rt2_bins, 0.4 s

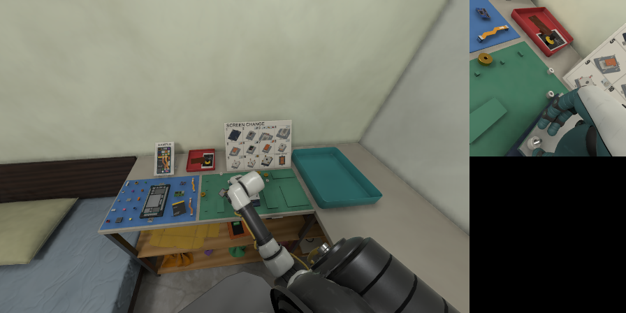R 445 -290 77, 2 -2 -100, 98 -17 2, 23, tips 15 28 124, 24 66 125, 6 66 125, -10 40 66, -22 39 59. Base. Head -32 40. Camera 71 -48 696, 64 -40 -65, -52 -85 1

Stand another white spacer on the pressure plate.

0 148 124 143 129 128 120 212 128 130 128 128 127 128 128 127 128 127 128 128 129 128 128 128 128 128 128 128
